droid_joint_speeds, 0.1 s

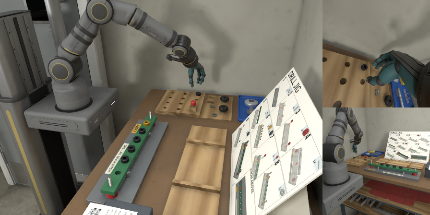R joints -11 32 10 93 35 31 -66, 524 239 90, 0 -1 -100, 53 85 0, 33, tips 13 16 104, 20 62 105, 6 63 106. Torso joints 519. Base. Camera 666 -793 534, -25 84 -48, 96 26 -4

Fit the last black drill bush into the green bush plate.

[-0.19, 0.23, -0.16, -0.08, 0.27, -0.13, -0.21, 0.59, 0.000, 0.000, 0.000, 0.000, 0.000, 0.000, 0.000, 0.000, 0.000, 0.003, 0.000, 0.000, 0.00]
